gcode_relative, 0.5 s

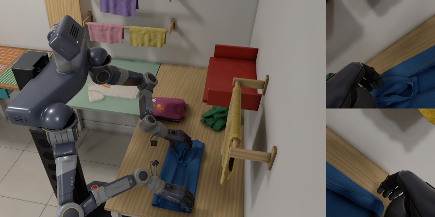R 551 -206 835, 36 -1 -93, 93 -3 36, 45, tips 15 16 124, 21 77 125, 4 77 125, -13 77 121, -27 79 110. L 510 88 839, 31 4 -95, -94 -11 -32, 46, tips 15 -16 125, 21 -77 125, 4 -77 126, -12 -77 121, -27 -79 109. Base. Camera 591 -945 1982, -13 75 -64, 99 17 0

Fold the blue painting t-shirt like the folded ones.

T1 G91 G1 X-22.6 Y0.1 Z1.3 A0.3 B8.6 C-0.1 S45.7
T2 G91 G1 X-24.2 Y0.1 Z1.9 A-0.8 B7.3 C-1.9 S45.7
